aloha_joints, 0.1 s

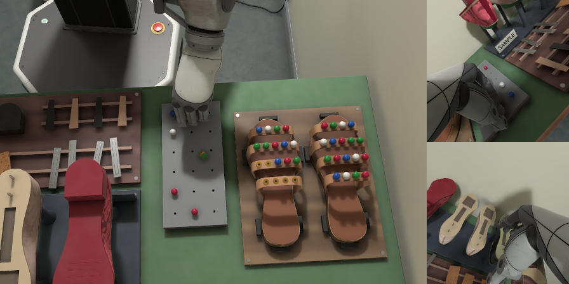R joints 87 30 -58 91 -125 95 -108, 630 56 301, 0 0 -100, 100 0 0, 104, tips 9 -10 133, 25 112 135, 7 113 135, -11 113 131. L joints -11 40 -6 127 27 -66 19, 481 395 12, 7 0 -100, -99 12 -7, 0, tips 18 -40 122, 19 -61 124, 7 -47 75, -11 -44 66. Torso joints 747. Base. Camera 862 483 839, -37 -5 -93, -9 100 -2
[-0.184, 0.696, -0.097, 2.225, 0.467, -1.160, 0.325, 0.00, 0.018, -0.040, 0.122, 0.019, -0.061, 0.124, 0.007, -0.047, 0.075, -0.011, -0.044, 0.066, 1.523, 0.520, -1.010, 1.584, -2.181, 1.655, -1.888, 1.00, 0.009, -0.010, 0.133, 0.025, 0.112, 0.135, 0.007, 0.113, 0.135, -0.011, 0.113, 0.131, 0.747, 0.000, 0.000, 0.000]

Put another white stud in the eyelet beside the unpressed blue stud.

[-0.181, 0.698, -0.096, 2.228, 0.469, -1.165, 0.327, 0.00, 0.019, -0.045, 0.121, 0.020, -0.056, 0.122, 0.007, -0.047, 0.073, -0.011, -0.045, 0.064, 1.523, 0.520, -1.010, 1.583, -2.181, 1.655, -1.889, 1.00, 0.009, -0.010, 0.133, 0.025, 0.112, 0.135, 0.007, 0.113, 0.135, -0.011, 0.113, 0.131, 0.747, 0.000, 0.000, 0.000]
